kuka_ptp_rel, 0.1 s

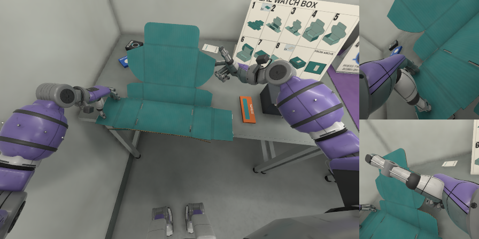R joints 29 42 -17 97 81 -48 32, 498 -162 980, -2 85 -53, 99 -5 -11, 41, tips 123 19 41, 29 110 121, 5 40 64, -10 37 59. L joints 29 37 -17 94 46 -61 -11, 493 250 867, 1 0 -100, -90 43 -1, 86, tips 15 4 124, 21 -98 126, 5 -97 125, -12 -98 121. Torso joints 510. Base. Head -6 60. Camera 102 -7 1389, 50 -5 -87, -10 -99 0

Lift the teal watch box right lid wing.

R: PTP_REL {A1 -0.04, A2 0.05, A3 0.04, A4 0.04, A5 0.04, A6 -0.01, A7 -0.01}
R: GRIP(41.0)
L: PTP_REL {A1 -0.07, A2 -0.14, A3 -0.09, A4 -0.24, A5 -0.11, A6 0.27, A7 -0.11}
L: GRIP(85.9)
L: SET_middle({middle_x -1.3, middle_y -1.5, middle_z 0.7})
